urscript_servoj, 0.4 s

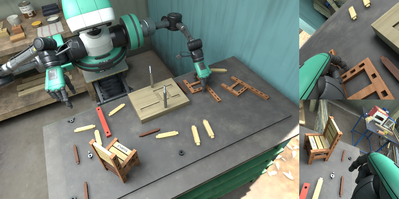R joints 123 63 -71 123 80 -99 75, 474 -195 270, 9 12 -99, 96 -28 5, 46, tips 15 5 125, 16 88 125, 6 44 74, -10 40 66, -21 39 60. L joints -47 71 62 121 74 -60 15, 450 436 30, -1 0 -100, -100 3 1, 51, tips 15 -1 124, 15 -92 125, 6 -43 75, -10 -40 66, -21 -39 60. Torso joints 165. Base. Camera 1126 -80 843, -64 21 -74, 40 91 -9
servoj([2.1506, 1.0935, -1.2407, 2.1463, 1.4049, -1.7260, 1.3151]) # right
rq_move(133) # right
set_thumb([0.015, 0.005, 0.125]) # right
set_index([0.016, 0.088, 0.125]) # right
set_middle([0.006, 0.044, 0.074]) # right
set_ring([-0.010, 0.040, 0.066]) # right
set_little([-0.021, 0.039, 0.060]) # right
servoj([-0.8140, 1.2467, 1.0831, 2.1115, 1.2871, -1.0451, 0.2579]) # left
rq_move(119) # left
set_thumb([0.015, -0.001, 0.124]) # left
set_index([0.015, -0.092, 0.125]) # left
set_middle([0.006, -0.043, 0.075]) # left
set_ring([-0.010, -0.040, 0.066]) # left
set_little([-0.021, -0.039, 0.060]) # left
set_torso([0.165])
set_base([0.000, 0.000, 0.0000])

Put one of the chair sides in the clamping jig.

servoj([1.9833, 1.2475, -1.3579, 2.3324, 1.1185, -1.6536, 1.9096]) # right
rq_move(198) # right
set_thumb([0.015, 0.021, 0.125]) # right
set_index([0.016, 0.068, 0.125]) # right
set_ring([-0.010, 0.041, 0.067]) # right
servoj([-0.8160, 1.2460, 1.0803, 2.1129, 1.2835, -1.0410, 0.2589]) # left
rq_move(179) # left
set_thumb([0.015, -0.010, 0.124]) # left
set_index([0.015, -0.083, 0.125]) # left
set_ring([-0.010, -0.040, 0.065]) # left
set_little([-0.021, -0.039, 0.059]) # left
set_base([0.000, 0.000, -0.0003])
